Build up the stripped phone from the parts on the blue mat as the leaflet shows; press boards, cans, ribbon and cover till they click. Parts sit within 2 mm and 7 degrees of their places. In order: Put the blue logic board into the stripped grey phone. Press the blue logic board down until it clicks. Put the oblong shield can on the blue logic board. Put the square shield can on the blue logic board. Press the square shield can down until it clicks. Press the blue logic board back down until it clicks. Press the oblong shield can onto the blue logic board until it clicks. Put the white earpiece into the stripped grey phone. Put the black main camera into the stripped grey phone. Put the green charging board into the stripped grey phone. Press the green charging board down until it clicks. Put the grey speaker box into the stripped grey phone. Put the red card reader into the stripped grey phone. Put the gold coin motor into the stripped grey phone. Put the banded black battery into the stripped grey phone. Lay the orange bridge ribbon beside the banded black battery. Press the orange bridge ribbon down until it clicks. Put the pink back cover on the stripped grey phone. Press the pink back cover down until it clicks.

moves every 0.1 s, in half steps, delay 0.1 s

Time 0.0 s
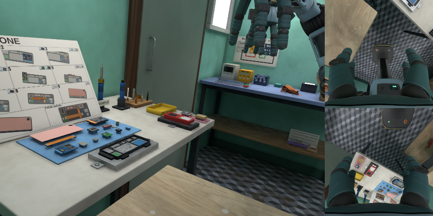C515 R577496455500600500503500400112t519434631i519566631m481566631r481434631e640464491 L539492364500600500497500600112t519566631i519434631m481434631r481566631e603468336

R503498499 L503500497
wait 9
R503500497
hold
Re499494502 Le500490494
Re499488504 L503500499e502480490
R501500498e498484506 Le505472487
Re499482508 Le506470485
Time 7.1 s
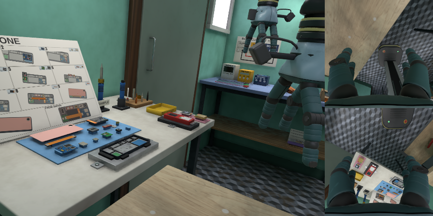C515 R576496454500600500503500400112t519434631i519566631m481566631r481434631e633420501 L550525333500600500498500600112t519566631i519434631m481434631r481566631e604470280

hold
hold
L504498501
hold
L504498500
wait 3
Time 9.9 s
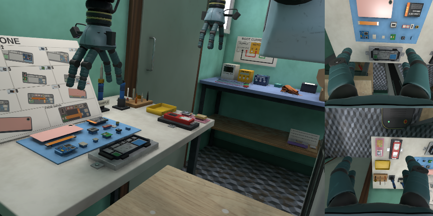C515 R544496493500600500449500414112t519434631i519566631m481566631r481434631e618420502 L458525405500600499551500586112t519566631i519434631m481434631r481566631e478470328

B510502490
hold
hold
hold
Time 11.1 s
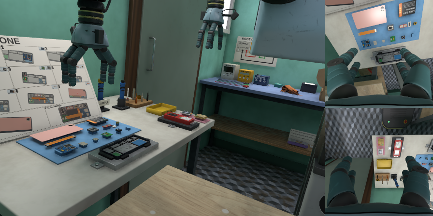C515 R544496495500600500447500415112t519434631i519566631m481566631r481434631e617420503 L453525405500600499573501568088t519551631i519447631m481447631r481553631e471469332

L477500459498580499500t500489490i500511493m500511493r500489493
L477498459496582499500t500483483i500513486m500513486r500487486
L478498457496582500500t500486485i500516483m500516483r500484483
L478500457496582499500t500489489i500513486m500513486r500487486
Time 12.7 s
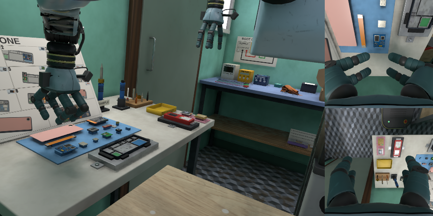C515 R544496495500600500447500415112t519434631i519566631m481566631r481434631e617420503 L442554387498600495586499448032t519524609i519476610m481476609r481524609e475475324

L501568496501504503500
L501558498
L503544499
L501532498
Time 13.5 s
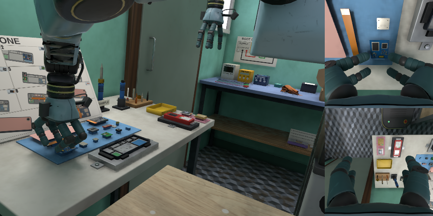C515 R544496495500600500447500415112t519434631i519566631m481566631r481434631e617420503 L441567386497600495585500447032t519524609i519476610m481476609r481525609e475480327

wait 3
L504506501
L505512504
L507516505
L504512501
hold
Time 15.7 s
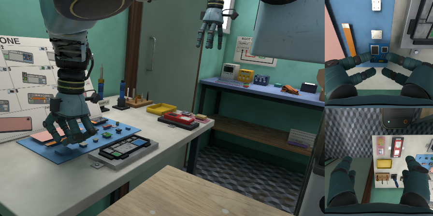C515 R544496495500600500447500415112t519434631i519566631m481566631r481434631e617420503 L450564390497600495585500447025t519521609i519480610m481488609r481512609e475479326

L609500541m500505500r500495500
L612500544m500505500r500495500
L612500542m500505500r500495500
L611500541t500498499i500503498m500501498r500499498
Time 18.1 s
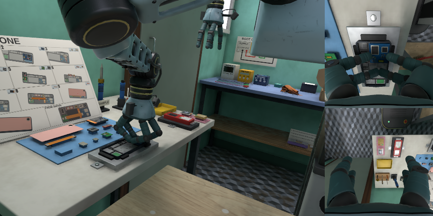C515 R544496495500600500447500415112t519434631i519566631m481566631r481434631e617420503 L486567405497600495585500447025t519521609i519480610m481494608r481506608e475487336

L500498500t500503500i500496500m500497500r500503500
Lt500505500i500494500m500495499r500505499
Lt500503500i500496499m500485500r500514500
Lt500499500i500500499m500486501r500513501
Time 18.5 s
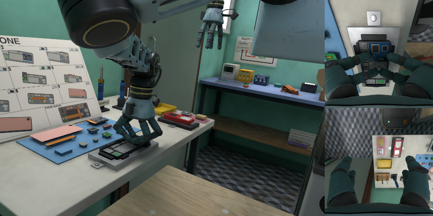C515 R544496495500600500447500415112t519434631i519566631m481566631r481434631e617420503 L486567405497600495585500447032t519524609i519476610m481490608r481510608e475487336

Lt500498500r500511501
hold
L501498498
L501496498
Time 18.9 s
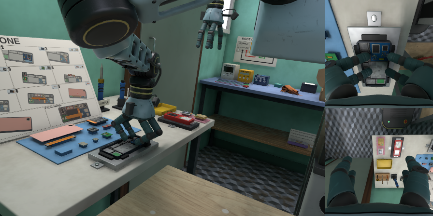C515 R544496495500600500447500415112t519434631i519566631m481566631r481434631e617420503 L486567405497600495585500447030t519523609i519477609m481478609r481522609e475487336

L501492498
L503490499
L503490499
L503492497
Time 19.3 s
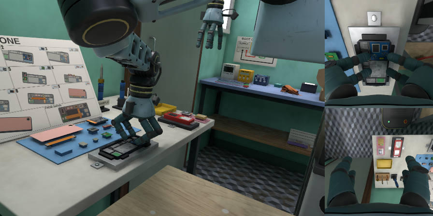C515 R544496495500600500447500415112t519434631i519566631m481566631r481434631e617420503 L486566405497600495585500447030t519523609i519477609m481478609r481523609e475487336

L511496489
L519500484499498502500
L525504480
L523504481497500501500
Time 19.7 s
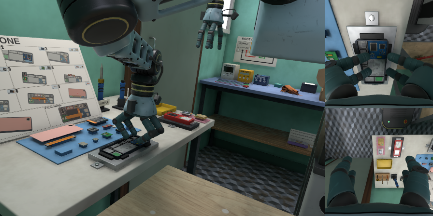C515 R544496495500600500447500415112t519434631i519566631m481566631r481434631e617420503 L488565403497600495585500447030t519523609i519477609m481478609r481523609e475487334

L516502487
hold
hold
hold
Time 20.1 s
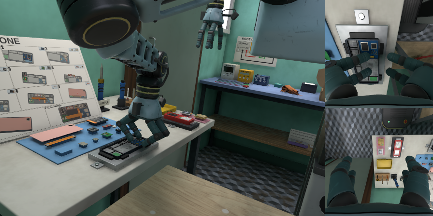C515 R544496495500600500447500415112t519434631i519566631m481566631r481434631e617420503 L490566401496600494585500447030t519523609i519477609m481478609r481523609e475487334

L501506498
L501512498
L503518499
L503518499
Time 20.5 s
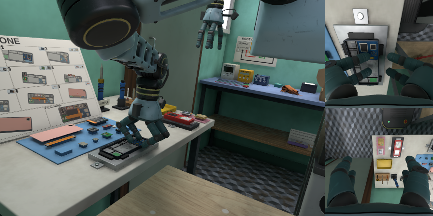C515 R544496495500600500447500415112t519434631i519566631m481566631r481434631e617420503 L490567401497600494585500447030t519523609i519477609m481478609r481523609e476488334

L501516498
L501516498
L501518498i500498503
L501518496i500497505
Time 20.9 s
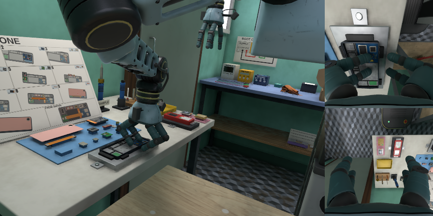C515 R544496495500600500447500415112t519434631i519566631m481566631r481434631e617420503 L490569402496600495585500447027t519523609i519480605m481478609r481523609e476488334

Li500495506
Li500494508
Li500493508
Li500492509m500498502
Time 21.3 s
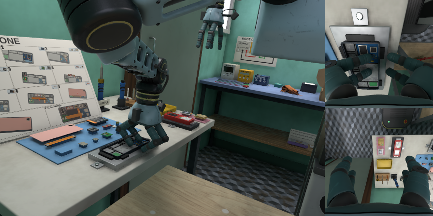C515 R544496495500600500447500415112t519434631i519566631m481566631r481434631e617420503 L490570402496600496585501447026t519523609i519481605m481478608r481523609e476489334

Li500491510
L503510497t500495500i500498508m500503502r500495500
L501498496i500501505m500504501
L501484496496498500500t500495500i500501504m500505501r500495500
L495476496496490499500t500496500i500502503m500505500r500496500
L484472496498476499500t500499500i500499501m500501500r500499500
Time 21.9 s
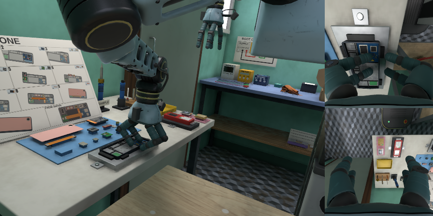C515 R544496495500600500447500415112t519434631i519566631m481566631r481434631e617420503 L490569402496600495585501447021t519518609i519481608m481481609r481519609e476488334

L466480493500456500500t500497499i500503499m500503498r500496499
L451490494503434499500t500499500i500501500m500501500r500500501
L435496491503416499500t500498499i500503499m500503499r500498499
L426498492504404500500t500501500i500502500m500501500r500500501
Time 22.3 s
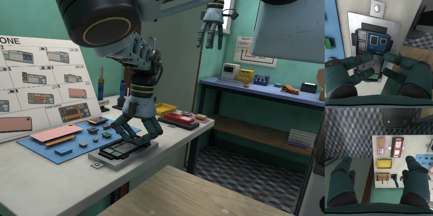C515 R544496495500600500447500415112t519434631i519566631m481566631r481434631e617420503 L486565401498600494595500468016t519515609i519483609m481484609r481516609e476487332

L422500491504398501500t500501500
L420500490506396502500
L420498490505396504500
L422498491505396504500e500494494
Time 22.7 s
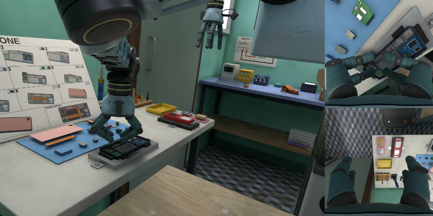C515 R544496495500600500447500415112t519434631i519566631m481566631r481434631e617420503 L472565400501600496596500526015t519516609i519485608m481485609r481516609e477486329

L430500492503406503500
L441502492503418503500
L457508494503442503500
L474516494501464503500
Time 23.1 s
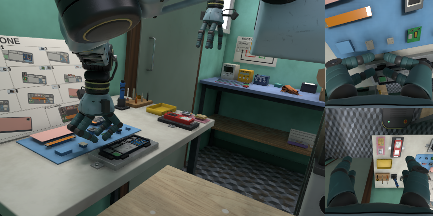C515 R544496495500600500447500415112t519434631i519566631m481566631r481434631e617420503 L458565398501600499562500578015t519516609i519485609m481485609r481516610e477486328

L488520497
L498522499
L500518500
L503514499
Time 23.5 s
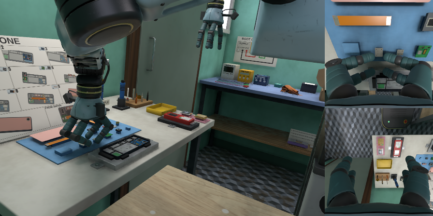C515 R544496495500600500447500415112t519434631i519566631m481566631r481434631e617420503 L456568398500600500554500584015t519516609i519485609m481485609r481516610e477487329

hold
hold
hold
hold
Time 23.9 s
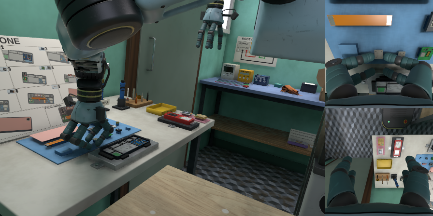C515 R544496495500600500447500415112t519434631i519566631m481566631r481434631e617420503 L456570398500600500554500584015t519516609i519485609m481485609r481516610e477488330

hold
Lt500495501i500504501m500504501r500494500
L500500500
Lt500495500i500505500m500505500
Lt500495500i500505500m500505500r500494500
Lt500499500i500505500m500505500r500494500
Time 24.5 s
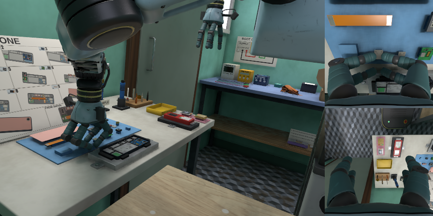C515 R544496495500600500447500415112t519434631i519566631m481566631r481434631e617420503 L456570398500600500554500584006t519511609i519489609m481489609r481510610e477488330

L503500499500498500500i500500499m500505500
Lt500498499i500502499m500501500r500499499
Lt500496497i500504497m500502498r500498497
Lt500495497i500506496m500503496r500496496
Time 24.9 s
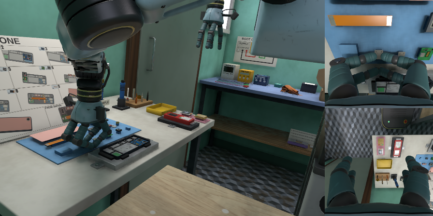C515 R544496495500600500447500415112t519434631i519566631m481566631r481434631e617420503 L456570398500600500553500585006t519510610i519488610m481493609r481507609e477488330

hold
L501498498
L501492498
L503482499500502500500
L504468500502504501500
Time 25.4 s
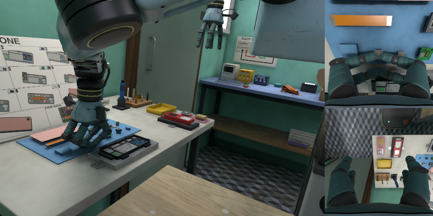C515 R544496495500600500447500415112t519434631i519566631m481566631r481434631e617420503 L456570398500600500553500585006t519510610i519488610m481493608r481505608e477488330

L514466503502520501500
L531472510500546500500
L550484515500574500500
L564492519500594500500
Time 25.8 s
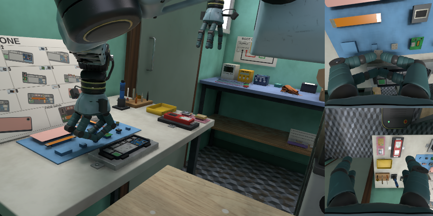C515 R544496495500600500447500415112t519434631i519566631m481566631r481434631e617420503 L459565399500600500566500575006t519510610i519488610m481493608r481505608e477486328

L571498521500604500500
L575498523500608500500
L575500523500610500500
L575500523498610499500
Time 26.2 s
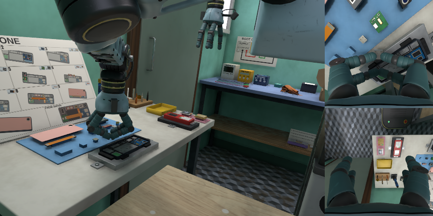C515 R544496495500600500447500415112t519434631i519566631m481566631r481434631e617420503 L472564404499600500599501514006t519510610i519488610m481493608r481505608e476486330

L569500521498604499500
L564498519499594497500
L549502513501574498500
L535508509501552498500
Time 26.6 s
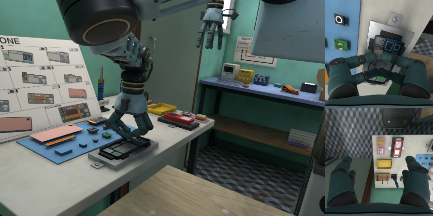C515 R544496495500600500447500415112t519434631i519566631m481566631r481434631e617420503 L482564407500600500593500463006t519510610i519488610m481493608r481505608e475487334

L519512505500528500500
L510510502500512500500
L504506500500504500500
hold
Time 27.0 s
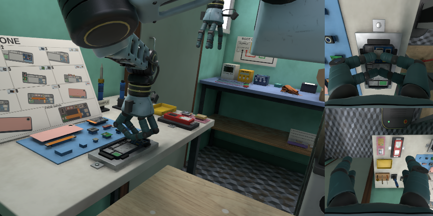C515 R544496495500600500447500415112t519434631i519566631m481566631r481434631e617420503 L486566408500600500585500447006t519510610i519488610m481493608r481505608e475488336

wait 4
L503504499500498500500
L505508498
L505510498
L504508500
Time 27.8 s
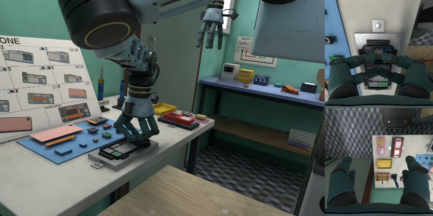C515 R544496495500600500447500415112t519434631i519566631m481566631r481434631e617420503 L486567408500600500585500447006t519510610i519488610m481493608r481505608e475488336

L503510499
L503512499
L501514498
L501516498
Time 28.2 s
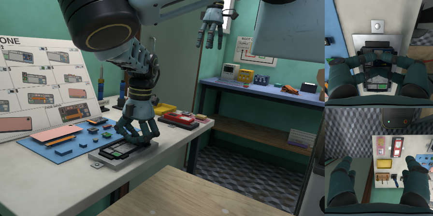C515 R544496495500600500447500415112t519434631i519566631m481566631r481434631e617420503 L486568408500600500585500447006t519510609i519488609m481493608r481505608e476489336

hold
hold
hold
L501504498t500498500i500504499m500501499r500499499
L501496498t500500501i500500501m500499500r500499500
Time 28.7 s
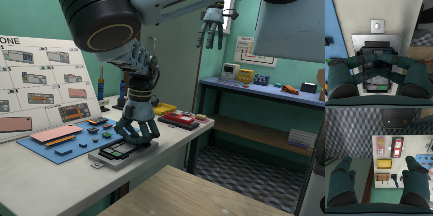C515 R544496495500600500447500415112t519434631i519566631m481566631r481434631e617420503 L486569408500600501585500447006t519510608i519488608m481493608r481505608e476489336

L501492498t500502500i500498500m500498500r500502500
L501492498t500504500i500496500m500496500r500504500
L503490499m500496500r500505500
L503488499i500499500m500496500r500507500
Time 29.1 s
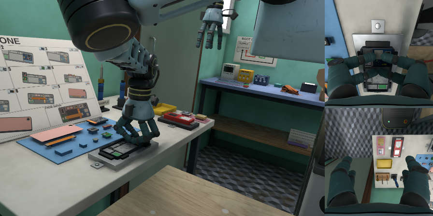C515 R544496495500600500447500415112t519434631i519566631m481566631r481434631e617420503 L486568408500600500585500447009t519512609i519487609m481491608r481507608e475488336

L503488499i500501500m500497501
L498490499500496500500
L492492499500486500500m500498501r500502501
L486490499500472500500
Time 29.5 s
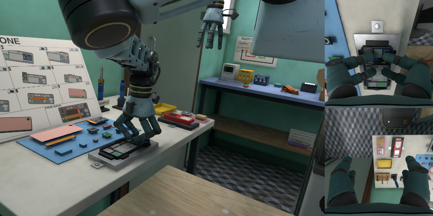C515 R544496495500600500447500415112t519434631i519566631m481566631r481434631e617420503 L486566408500600500586500448012t519514609i519486609m481487609r481514608e475488336

L475492497500450500500
L467496498500432500500
L456498498502416501500e500496496
L449500497502406501500e501500496
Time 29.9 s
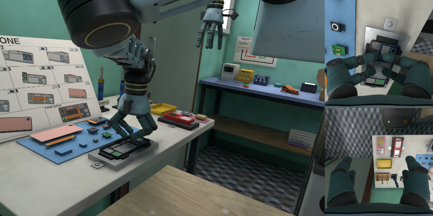C515 R544496495500600500447500415112t519434631i519566631m481566631r481434631e617420503 L482565408500600500596500471012t519514609i519486609m481486609r481514609e475488335

L445500498500400500500e501502496
L446500496500396500500
L446500496499396502500
L448498497499398502500
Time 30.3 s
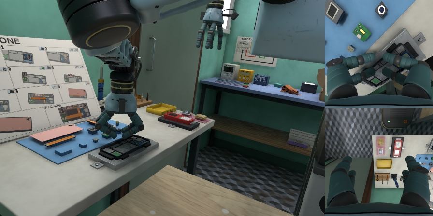C515 R544496495500600500447500415112t519434631i519566631m481566631r481434631e617420503 L473565408501600500596499528012t519514609i519486609m481486609r481514609e476488334

L451498498499406502500
L460500499502420501500
L470508499502442501500
L481516499502464501500
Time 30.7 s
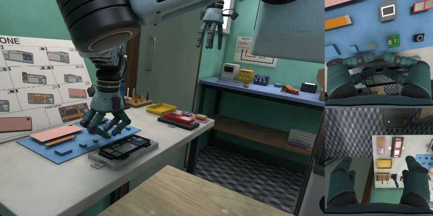C515 R544496495500600500447500415112t519434631i519566631m481566631r481434631e617420503 L464565407500600500565500576012t519514609i519486609m481486609r481514609e476489335

L492522499499482502500
L499522497
L501518498
L503514499
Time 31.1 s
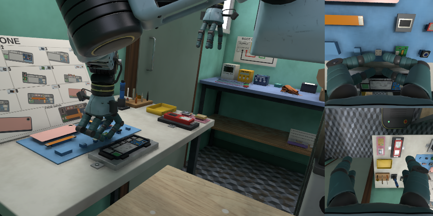C515 R544496495500600500447500415112t519434631i519566631m481566631r481434631e617420503 L462569407500600500552500586012t519514609i519486609m481486609r481514609e477491336

hold
hold
hold
hold
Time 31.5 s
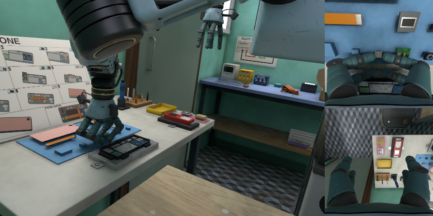C515 R544496495500600500447500415112t519434631i519566631m481566631r481434631e617420503 L462570407500600500552500586012t519514609i519486609m481486609r481514609e477491336

hold
L499498497t500495500i500505500m500505500r500495500
L499498497500502500500
Lt500495500m500505500r500495500
Lt500495500i500505500m500505500r500495500
Lt500500501i500500501m500505500r500495500
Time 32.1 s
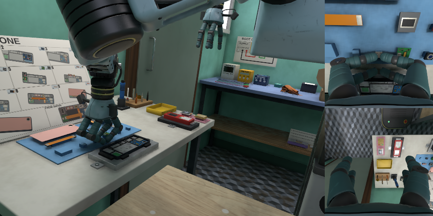C515 R544496495500600500447500415112t519434631i519566631m481566631r481434631e617420503 L462570407500600500553500585003t519509609i519490609m481490609r481510609e477491336

Lt500501500i500499500m500505500r500495500
Lt500499499i500502498m500501499r500499498
Lt500496497i500506496m500504496r500496496
hold
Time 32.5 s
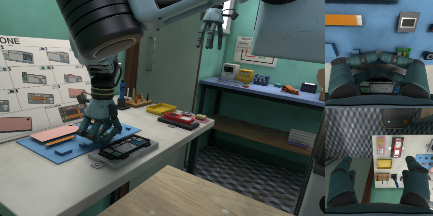C515 R544496495500600500447500415112t519434631i519566631m481566631r481434631e617420503 L462570407500600500553500585001t519508609i519491609m481493609r481507610e477491336

hold
hold
Lm500503498
L502494501
L502486501
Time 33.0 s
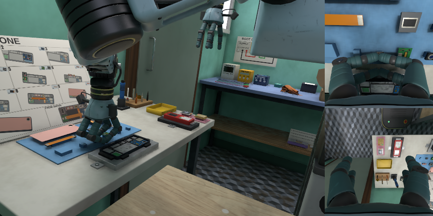C515 R544496495500600500447500415112t519434631i519566631m481566631r481434631e617420503 L462570407500600500552500585000t519506607i519492608m481494608r481506608e477491336

L504476500
L509470499t500498500
L530472499t500500501i500501500m500501500r500499500
L555476498r500499500
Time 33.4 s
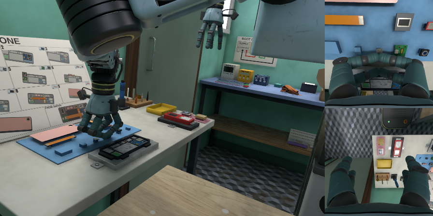C515 R544496495500600500447500415112t519434631i519566631m481566631r481434631e617420503 L463566407500600500553500585000t519506608i519493608m481494608r481506608e476490335

L582486498500502500500r500499499
L600494496m500501499
L610498498
L610498498501500498500
